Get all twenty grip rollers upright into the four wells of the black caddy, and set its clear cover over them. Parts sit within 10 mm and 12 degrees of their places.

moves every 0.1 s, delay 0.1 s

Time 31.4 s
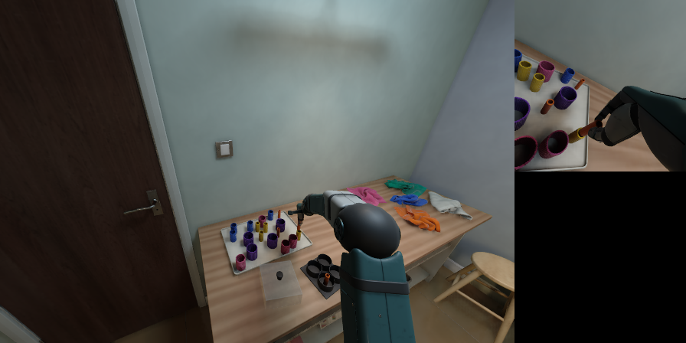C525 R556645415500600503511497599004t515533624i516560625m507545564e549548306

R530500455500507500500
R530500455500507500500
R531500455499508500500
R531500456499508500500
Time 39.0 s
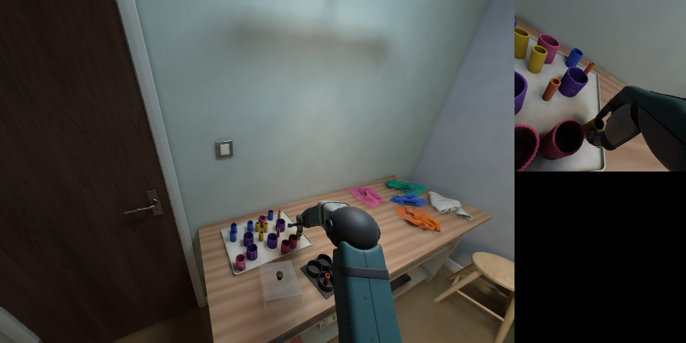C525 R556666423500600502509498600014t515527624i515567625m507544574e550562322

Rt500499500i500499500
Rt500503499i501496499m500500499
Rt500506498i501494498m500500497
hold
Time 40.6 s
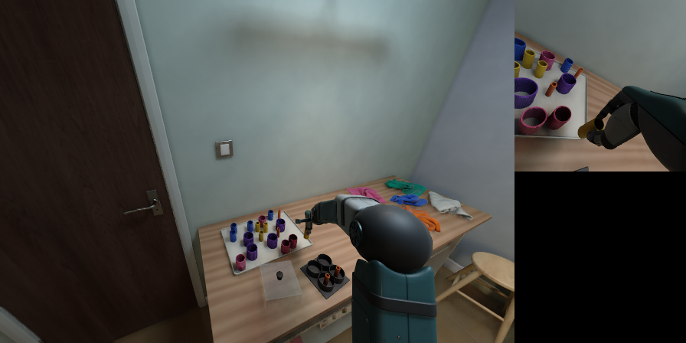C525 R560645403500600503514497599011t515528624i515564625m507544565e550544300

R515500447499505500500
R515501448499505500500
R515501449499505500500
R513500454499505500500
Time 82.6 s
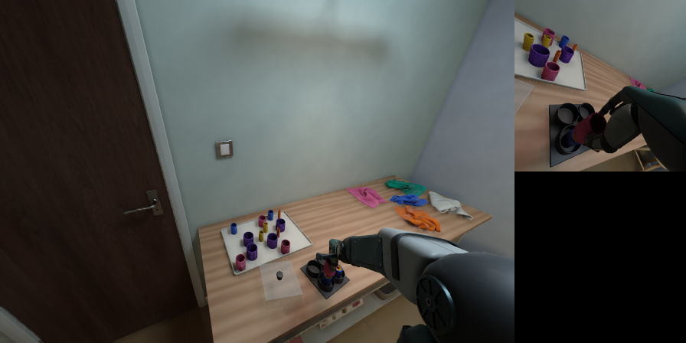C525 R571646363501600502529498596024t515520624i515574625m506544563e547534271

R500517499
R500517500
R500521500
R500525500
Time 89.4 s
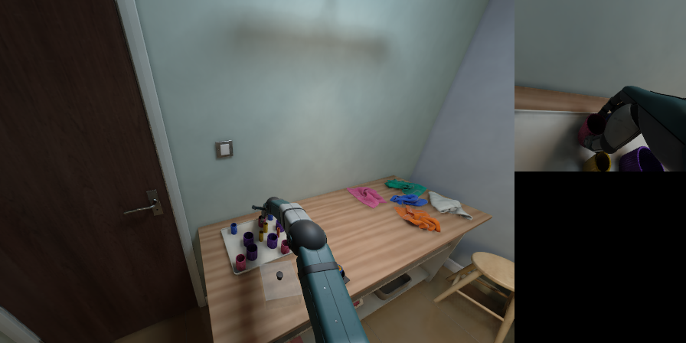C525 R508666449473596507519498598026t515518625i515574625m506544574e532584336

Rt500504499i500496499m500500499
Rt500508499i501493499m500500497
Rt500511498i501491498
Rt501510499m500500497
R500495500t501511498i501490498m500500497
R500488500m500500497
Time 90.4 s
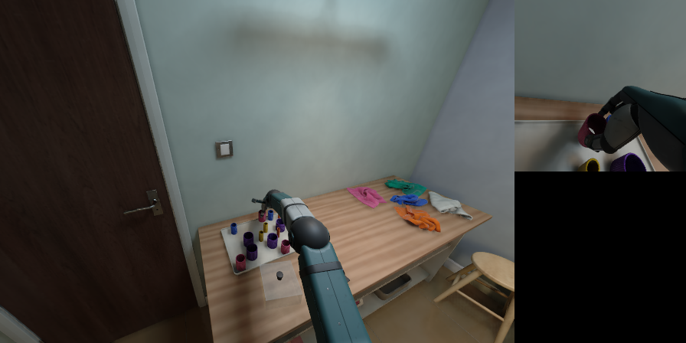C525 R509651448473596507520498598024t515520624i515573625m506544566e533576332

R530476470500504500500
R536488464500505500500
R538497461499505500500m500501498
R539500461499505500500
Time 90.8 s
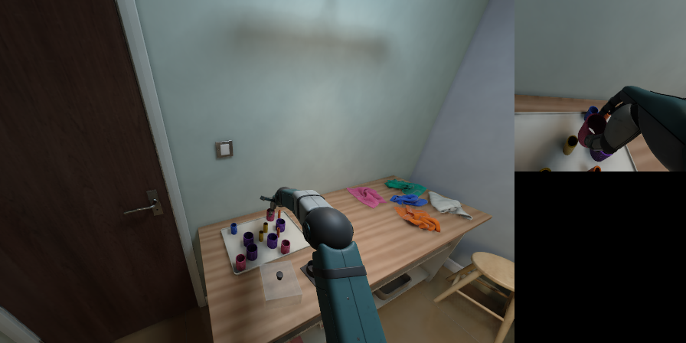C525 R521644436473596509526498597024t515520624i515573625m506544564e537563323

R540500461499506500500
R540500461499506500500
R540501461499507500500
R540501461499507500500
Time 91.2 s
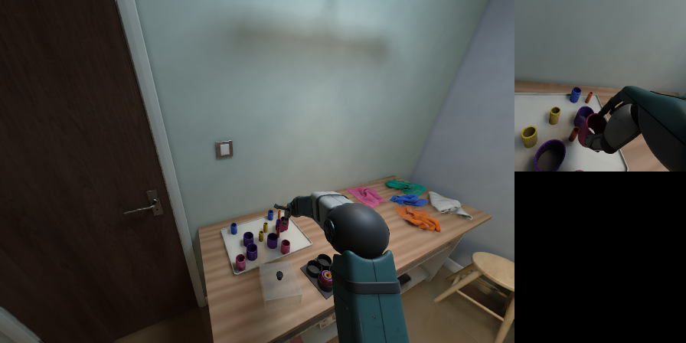C525 R537644419474596511534498594025t515520624i515573625m506545563e543551311

R540500461499507500500
R540500462500508499500
R541500462500508500500
R541500461499509500500
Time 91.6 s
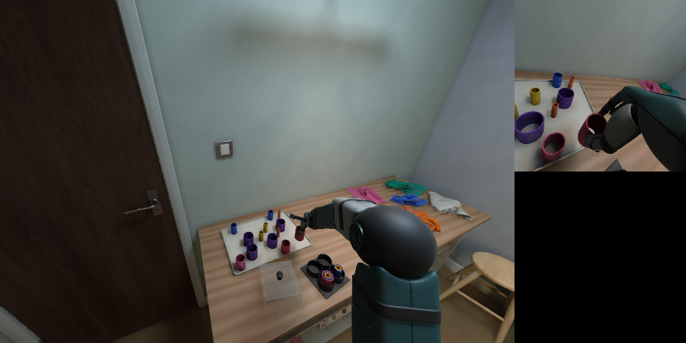C525 R556644401476596515546498589025t515520624i515573625m506545563e549542296

R541500461499509500500
R541500461499510500500
R541500461499510500500
R540500461499510499500
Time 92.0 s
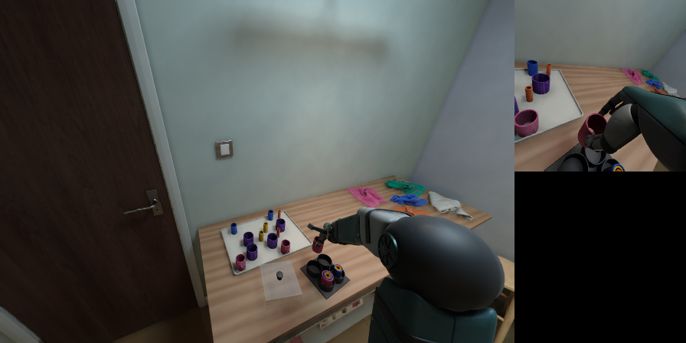C525 R572644384478596518559498581025t515520624i515573625m506545563e551538285

R536500465500509499500
R531501471500508500500
R523501480499506500500
R515500488499504500500
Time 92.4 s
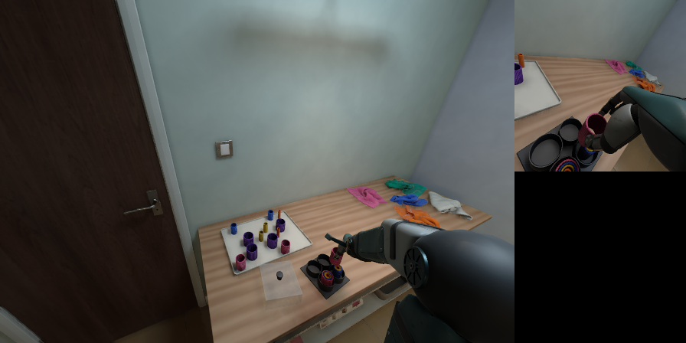C525 R583644373481596520567498574025t515520624i515573625m506545563e552536279

R508500494
hold
hold
hold
hold
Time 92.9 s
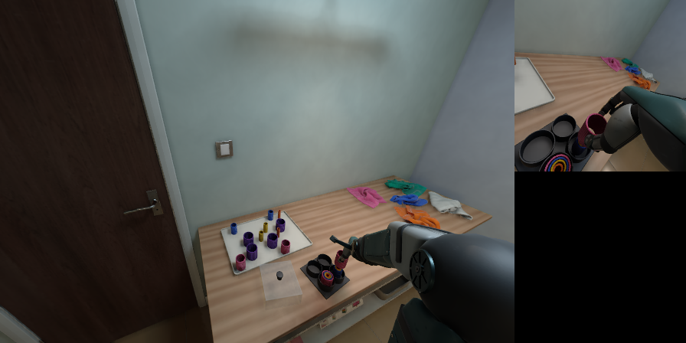C525 R586644370481596520569498572025t515520624i515573625m506545563e552536277

hold
R500506501
R500513501499500500500
R500517501
R500517501
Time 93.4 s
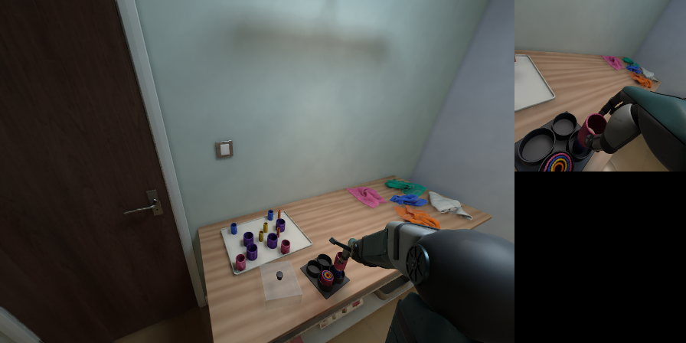C525 R586649370481596519569499572025t515520624i515573625m506545563e553537280

R499521500
R499525500500500500500
R500527500
R500526500
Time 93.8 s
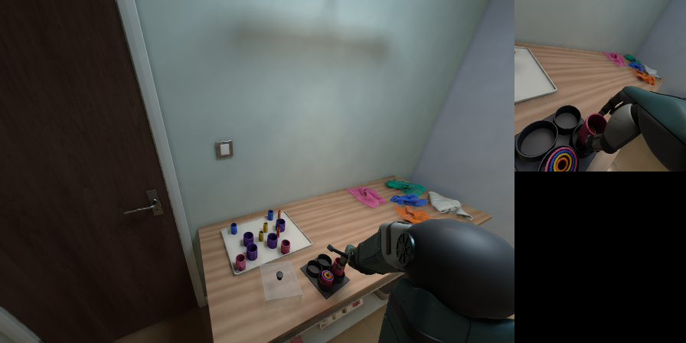C525 R586659371481596519569499572025t515520624i515573625m506545563e557540288

R500520500
R500513500
R500506500
hold
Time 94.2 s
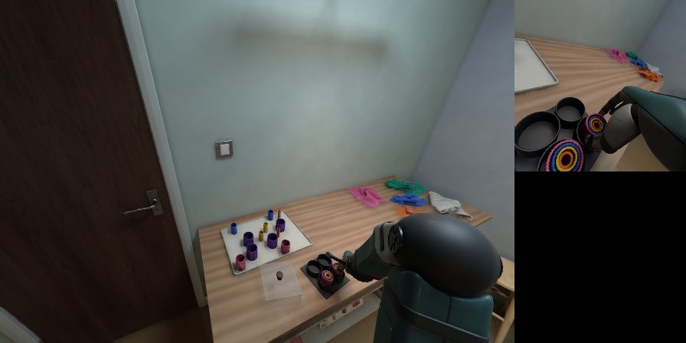C525 R586665371481596519569499572025t515520624i515573625m506545563e559542293

hold
Rt501508499i501492499
Rt500503500i500497500
Rt500499500i500501500
Rt500497500i500503500
Rt500495500i500505500
hold
Rm500499504
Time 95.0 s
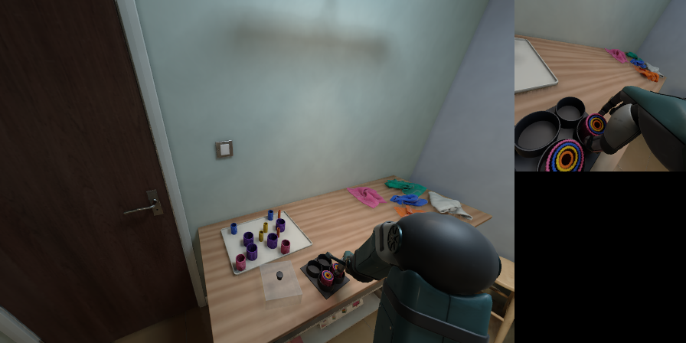C525 R586665371481596519569499572030t515517624i515577625m506545563e559542293

Rm500498507
R500499500i500501500m500498508
R500492500m500500506
R499483502500499500500m500501504
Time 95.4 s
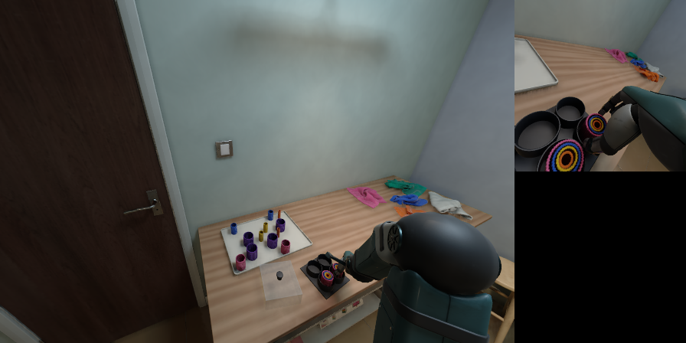C525 R586665371481596519569499572032t515514624i515579625m506543569e559542293

R491477512499495499500m500501503
R481476525498490497500m500500502
R473483536498486496500
R468492543498484496500
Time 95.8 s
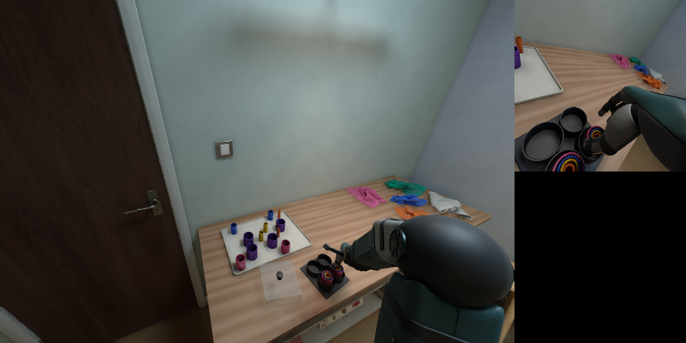C525 R582657376481597517563499577033t515514624i515580625m506544574e556540289

R465498546498484496500
R464500546498484496500
R464500545499485496500
R464500545499485496500
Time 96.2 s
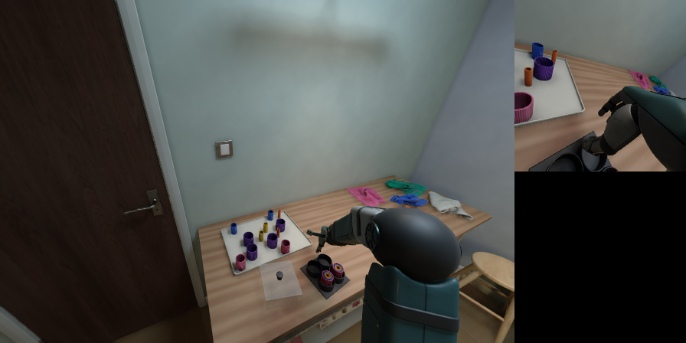C525 R567655396486599508541499591033t515514624i515580625m506543574e552545302

R464500546499486495500
R464500545499486495500
R464500545500487495500
R464501545500487496500
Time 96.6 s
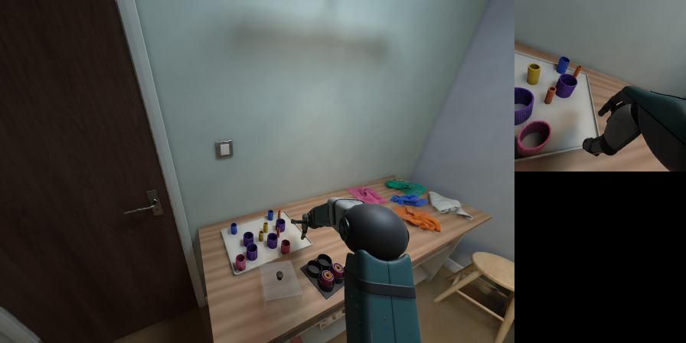C525 R553654416491600503521499598033t515514624i515580625m506543574e548554314

R465501545500488496500
R466500543500488496500
R471500536500490496500
R478500528501492497500
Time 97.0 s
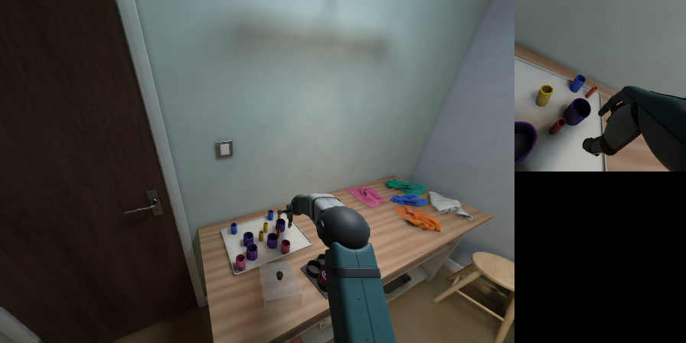C525 R541655432497600501505499600033t515514624i515580625m506543574e544563323

R486500518501495498500
R492500509
R496499504
R499500501
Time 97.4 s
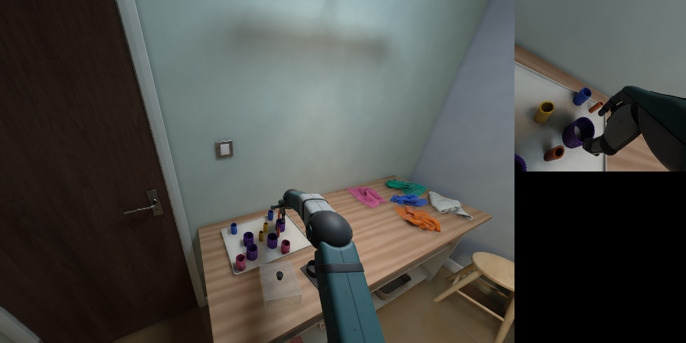C525 R534655441500600501497499600033t515514624i515580625m506543574e541571329

hold
hold
hold
R500505500t500494500i500506500
R500510500
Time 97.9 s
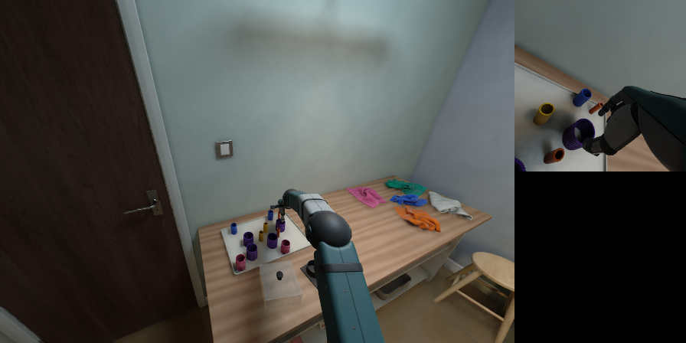C525 R534655441500600502497498600033t515514624i515580625m506543574e541571329

R499513499
R499514499
R500516499
R500518500
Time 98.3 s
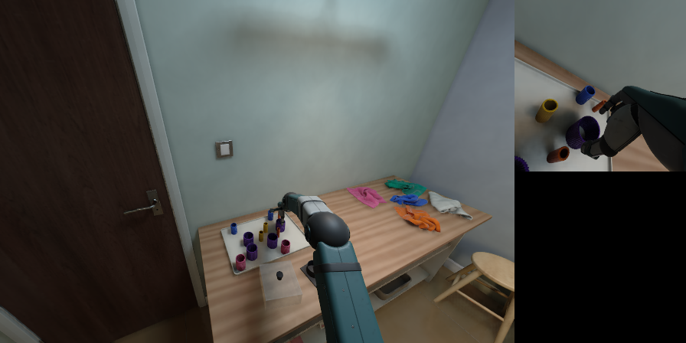C525 R533660441500600502497498600041t515508624i515585625m506543574e541572330

R500515500
R500510500
R500505500
hold
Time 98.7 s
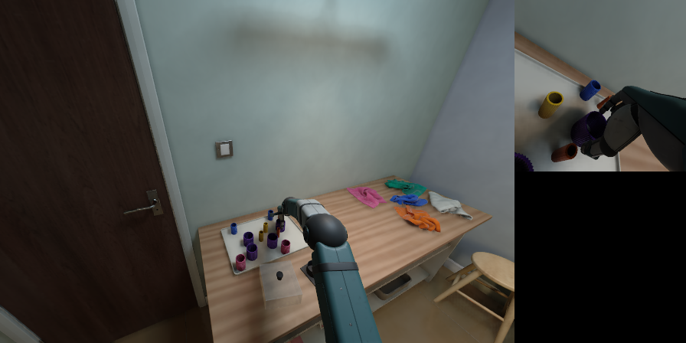C525 R534666441500600502497498600041t515508624i515585625m506543574e541575332

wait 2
Rt500506500i500494500
hold
Rt500506500i500494500
Rt500504500i500495500
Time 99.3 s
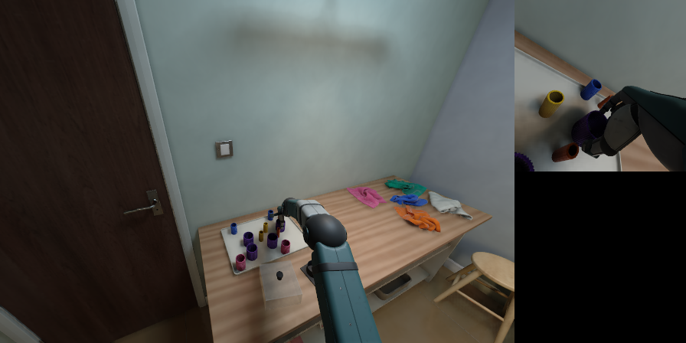C525 R533666441500600502497498600034t515513624i515580625m506543574e541575332

Rt500498500i500499500
Rt501502500i501497500
Rt501507499i501493499m500500497
Rt501511499i501490499
R500496500t500510499m500500497
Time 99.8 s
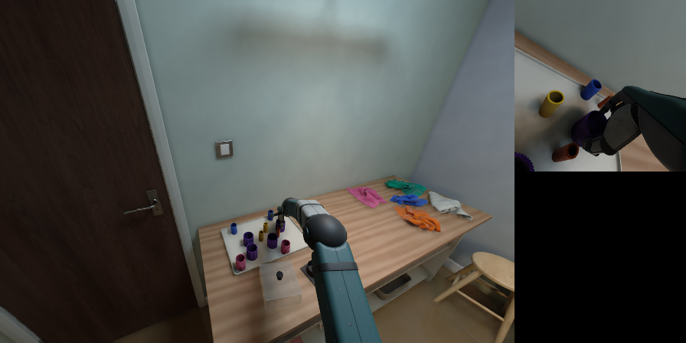C525 R533666441500600502497498600032t516514624i515578625m506544573e541575332

R500488500t500511499i501489499m500500497
R500475500m500500497
R500461500m500500497
R504456491m500500497
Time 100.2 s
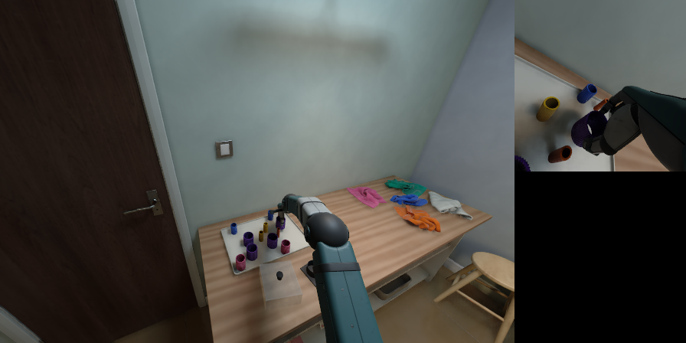C525 R533656441500600502497498600031t515514624i515577625m506544568e541571329

R512463476500501500500
R518475463500503500500m500500497
R522488455499504500500
R524496452499504500500
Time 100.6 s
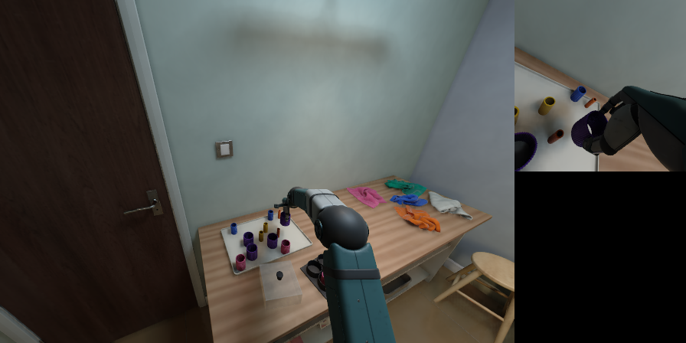C525 R539645430500600502500498600031t515514624i515577625m506544565e543560321

R525499451499504500500m500501498
R525500450499504500500
R525501450499505500500
R525501451499505500500
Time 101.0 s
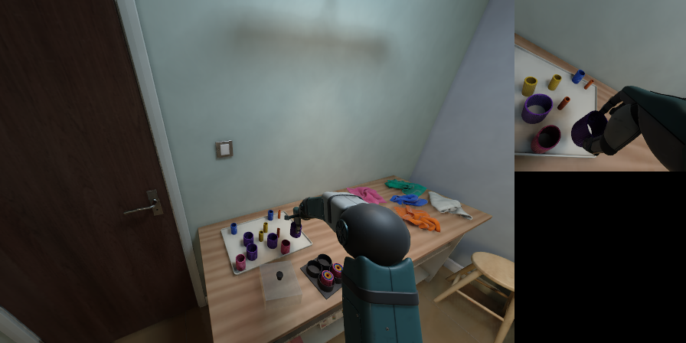C525 R549645409500600502506498600032t515514624i515577625m506545563e546547306

R526500451499506500500
R526500451499506500500
R526500451499507500500
R526501451499507500500
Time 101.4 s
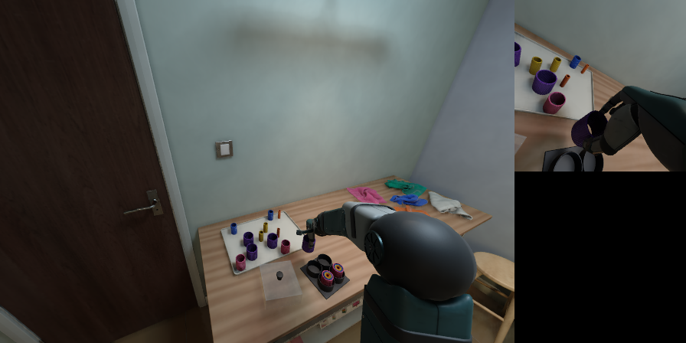C525 R560645385500600502516498599032t515514624i515577625m506545563e548538287

R525500452500507500500
R523500457499507500500
R520500464499506500500
R515501475499505500500
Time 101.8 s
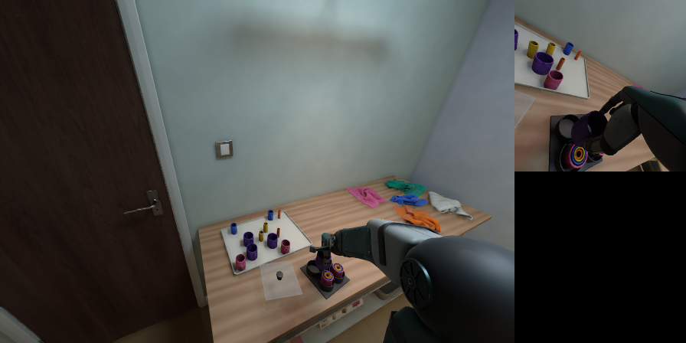C525 R569645367500600502526498597032t515514624i515577625m506545563e548534273

R510501485
R505500493
hold
R502500500500500500500
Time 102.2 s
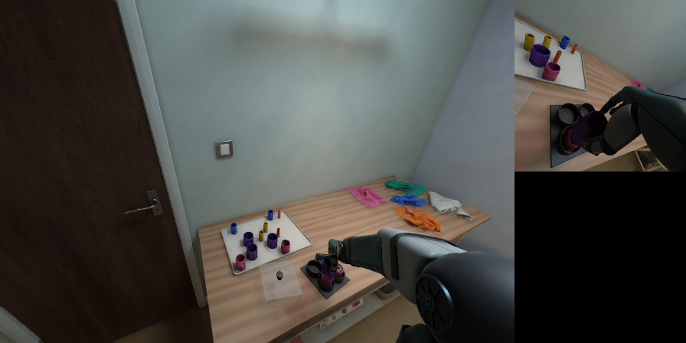C525 R571645363501600501528499596032t515514624i515577625m506545563e547534270

R501500500
hold
hold
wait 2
R501506500500501500500
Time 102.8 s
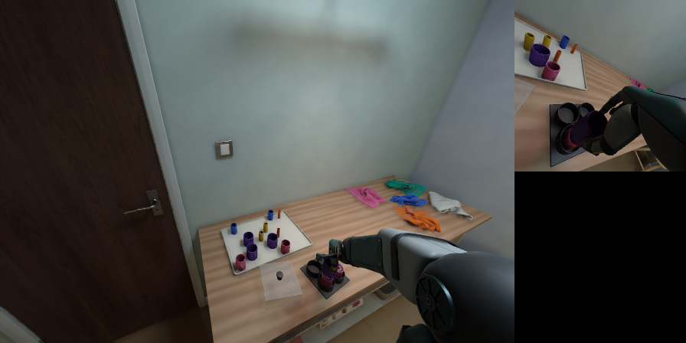C525 R571645363501600501529499596032t515514624i515577625m506545563e547534270

R501513500
R500517500
R500517500
R499521499500500500500
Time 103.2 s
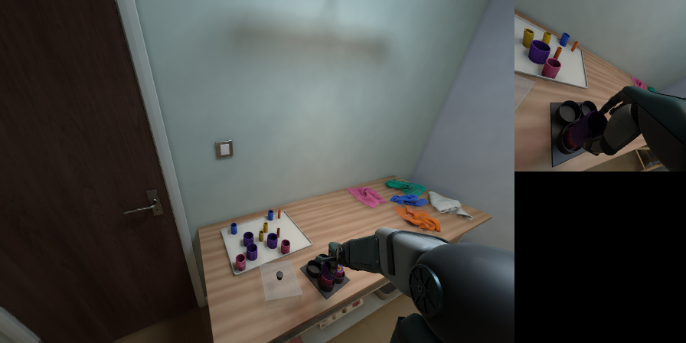C525 R571649363500600501529499596032t515514624i515577625m506545563e548535274

R500525500
R500527500
R500526500
R500520500
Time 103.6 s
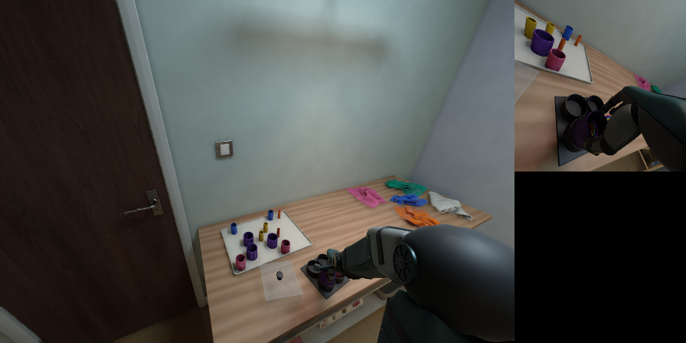C525 R571661363500600501529499596032t515514624i515577625m506545563e552538285

R500513500
hold
hold
R500500500
